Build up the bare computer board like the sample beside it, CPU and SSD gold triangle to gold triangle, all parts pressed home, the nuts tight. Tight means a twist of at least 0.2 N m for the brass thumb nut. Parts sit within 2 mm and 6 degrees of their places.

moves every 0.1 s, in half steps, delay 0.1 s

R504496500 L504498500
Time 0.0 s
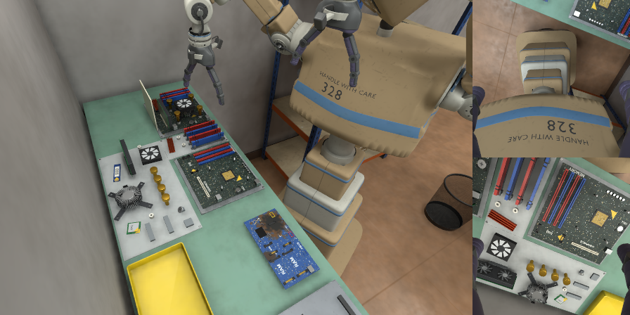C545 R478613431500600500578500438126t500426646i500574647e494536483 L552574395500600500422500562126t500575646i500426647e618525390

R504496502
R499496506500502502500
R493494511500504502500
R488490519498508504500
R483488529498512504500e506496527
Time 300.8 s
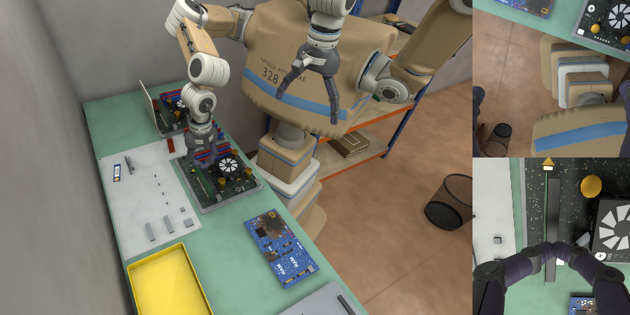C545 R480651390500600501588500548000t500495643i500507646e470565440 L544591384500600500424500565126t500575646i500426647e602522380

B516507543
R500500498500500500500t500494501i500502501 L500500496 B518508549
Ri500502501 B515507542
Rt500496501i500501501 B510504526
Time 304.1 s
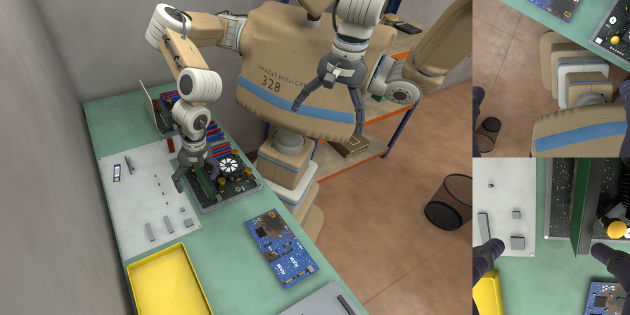C545 R476653375500600500588500548080t500447646i500544645e461565423 L554591373500600500415500552126t500575646i500426647e612522379

R443500527500518500500t500508499i500488487e462500525
R441502526500520500500t500508495i500489490
R442502524500520500500t500508492i500495496
R443502527500518500500t500509489
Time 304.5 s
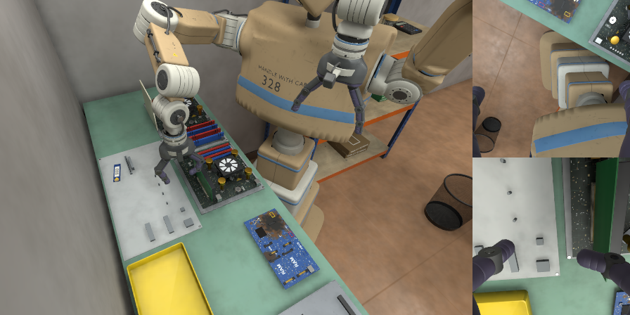C545 R463653380500600500594500534055t500458643i500529631e452564429 L554591374500600500415500552126t500575646i500426647e612522378

R443502527500518502500t500511489i500497500
R444502525500518502500t500510492
R444502525500520500500t500507496
R443502527500520500500t500501503i500494498
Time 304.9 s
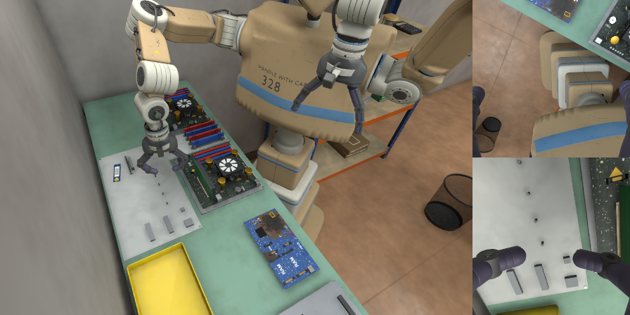C545 R451654385500600500598500522039t500471631i500526631e445565435 L554591374500600500415500552126t500575646i500426647e612522378

R443502527500518500500t500507500i500481491
R444500525500518500500t500501499i500501500
R444500525500520502500t500501497i500506502
R443502527500520502500
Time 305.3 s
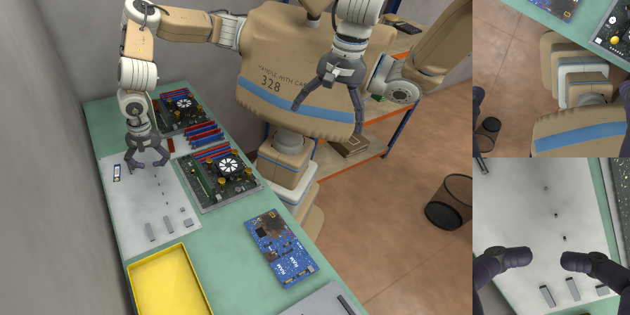C545 R438655390500600500600500507027t500475631i500518628e439567441 L554591374500600500415500552126t500575646i500426647e612522378

R443502527500520500500
R444502525500518500500
R444502525500518502500
R446502525500518502500
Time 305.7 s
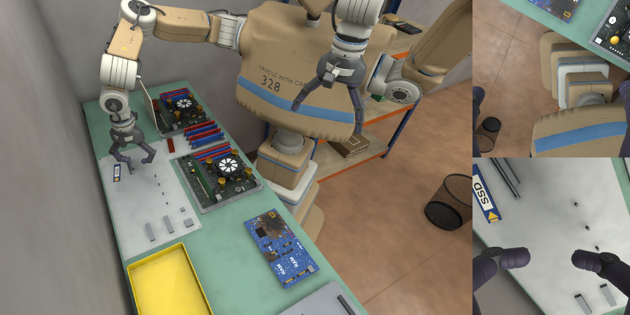C545 R426656395500600500600500493035t500474630i500526630e435568446 L554591374500600500415500552126t500575646i500426647e612522378

R446504525500518500500
R450508522500518500500
R455514521500516502500
R455520521500516502500
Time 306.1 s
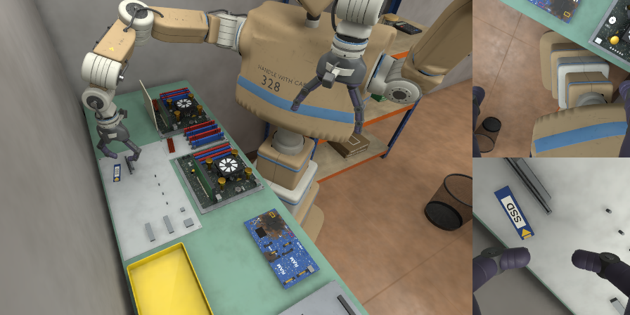C545 R414658400501600500598499480035t500474630i500526630e432571449 L554591374500600500415500552126t500575646i500426647e612522378

R457522519500516502500
R468528516500512502500
R477534511500508500500
R484538509500506500500
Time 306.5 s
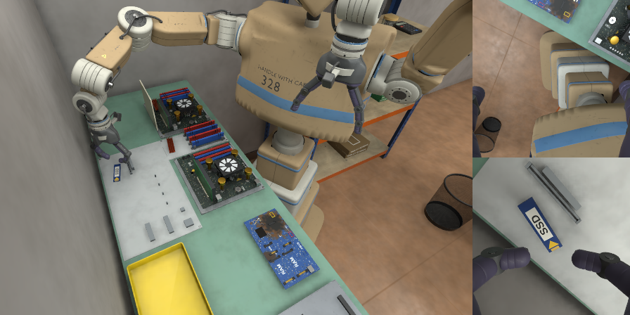C545 R405665404500600500596500470036t500474630i500526630e431575449 L554591374500600500415500552126t500575646i500426647e612522378

R489538506500506502500
R493534505
R497526503
R502520502
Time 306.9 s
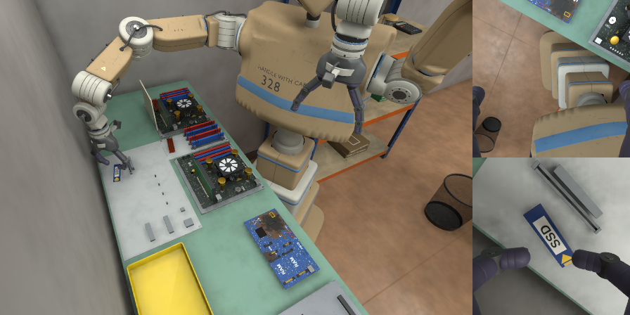C545 R403673405500600500594500467036t500474630i500526630e431581448 L554591374500600500415500552126t500575646i500426647e612522378

R503516503
R503508503
hold
hold
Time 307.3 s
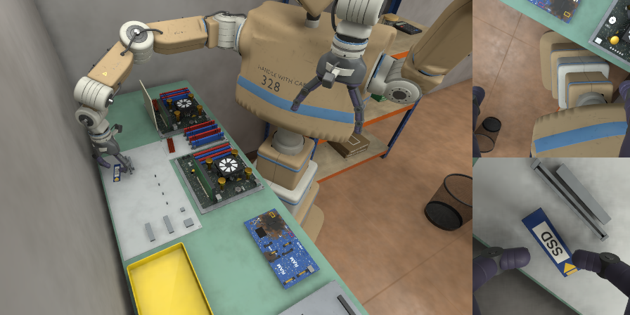C545 R402676405500600500595500467036t500474630i500526630e431584447 L554591374500600500415500552126t500575646i500426647e612522378

R502496500
hold
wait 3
R506496501
R508494500
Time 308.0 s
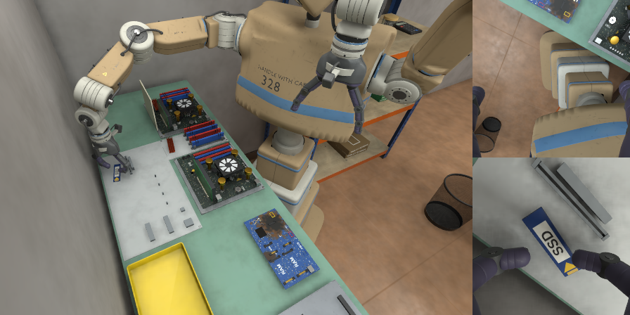C545 R402676405500600500595500467036t500474630i500526630e431584447 L554591374500600500415500552126t500575646i500426647e612522378

hold
hold
hold
R504506501
R504516501
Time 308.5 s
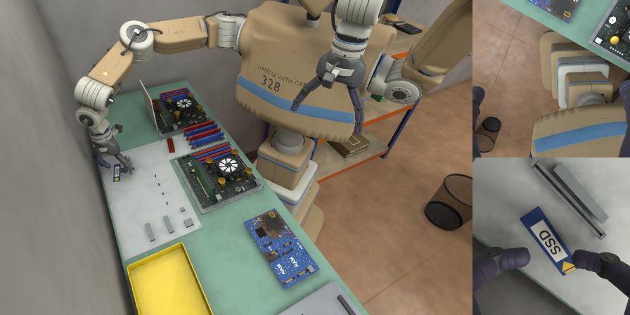C545 R403676405500600500594500467036t500474630i500526630e431584447 L554591374500600500415500552126t500575646i500426647e612522378

R503520503
R503516503t500506500i500495500
R504508501500500500500
Rt500505500i500495500
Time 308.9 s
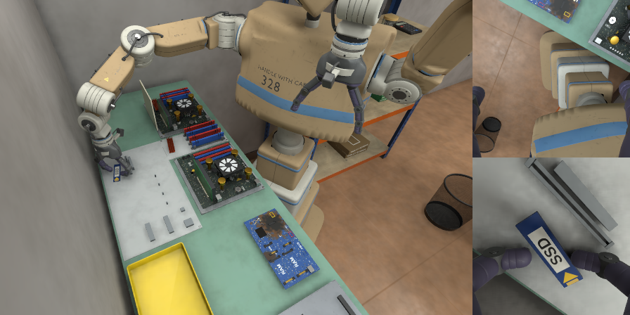C545 R403680405500600500594500467031t500477630i500524630e431587447 L554591374500600500415500552126t500575646i500426647e612522378

R503498503i500496500
Ri500496500
Rt500502501i500496501
Rt500503501
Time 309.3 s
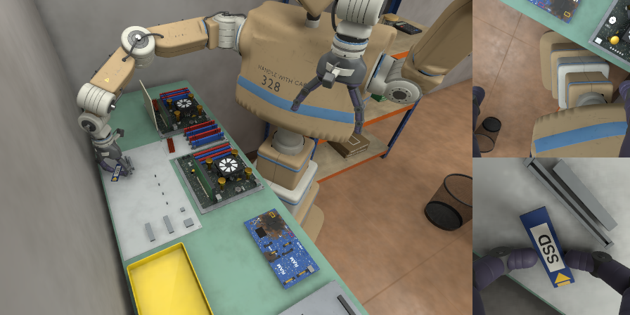C545 R403681405500600500595500467022t500480629i500519630e432587446 L554591374500600500415500552126t500575646i500426647e612522378

Rt500500499i500498500
Rt500501499i500496498
Rt500503498i500493496
R503498503500498500500
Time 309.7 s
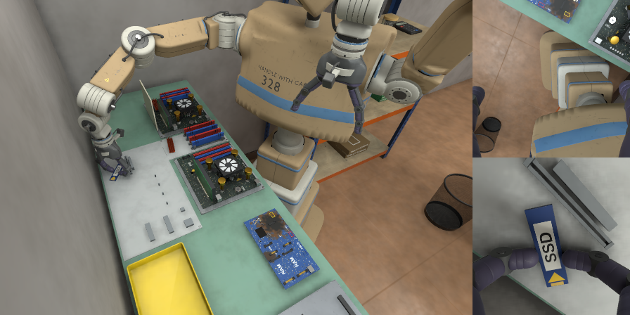C545 R403681405500600500594500467019t500481629i500516630e432587446 L554591374500600500415500552126t500575646i500426647e612522378

R503498503500484500500t500505498i500493497e503510495
R504498501500474500500
R504498501500478500500
hold
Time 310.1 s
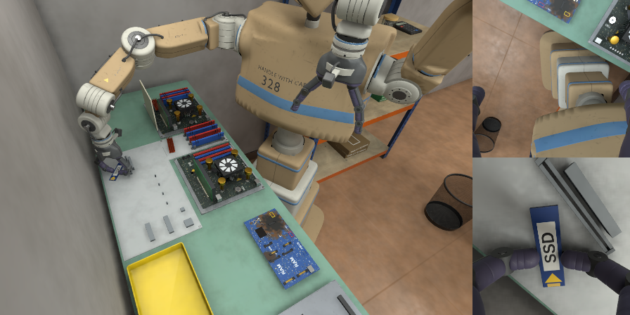C545 R403681405500600500598500479018t500482629i500516629e432588446 L554591374500600500415500552126t500575646i500426647e612522379

hold
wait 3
R504488501
R508476502
R523458505500494500500
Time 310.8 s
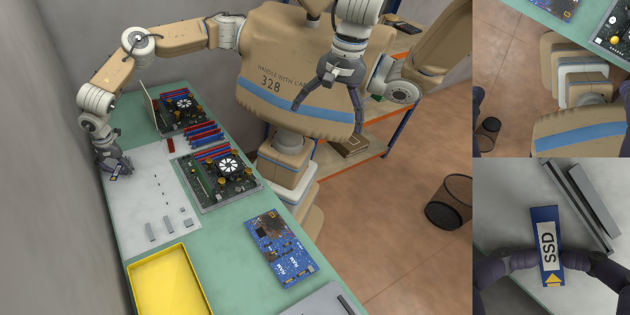C545 R403680405500600500598500481018t500482629i500516630e432587446 L554591374500600500415500552126t500575646i500426647e612522379

R545448510500486500500
R581456515500476500500
R610472519500466500500
R624486520500462500500
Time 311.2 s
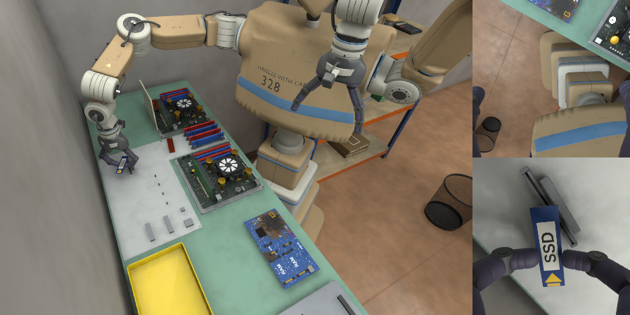C545 R412672406500600500600500491018t500482629i500516630e428580454 L554591374500600500415500552126t500575646i500426647e612522379

R631494520500460498500
R635498521502458498500
R635498521502458498500
R630498522500458498500
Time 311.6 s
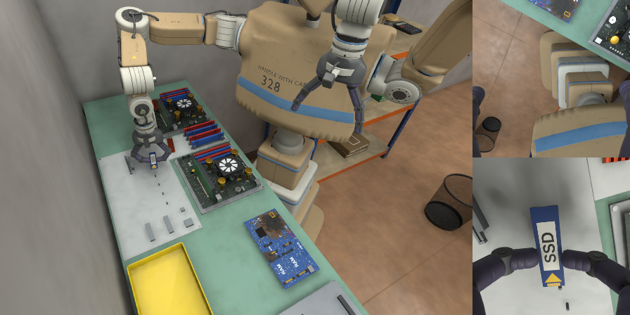C545 R439670410499600499598501520018t500482629i500516630e427578457 L554591374500600500415500552126t500575646i500426647e612522379

R623502520501462496500
R591512515503472497500
R555518510502484498500
R525514505500492498500
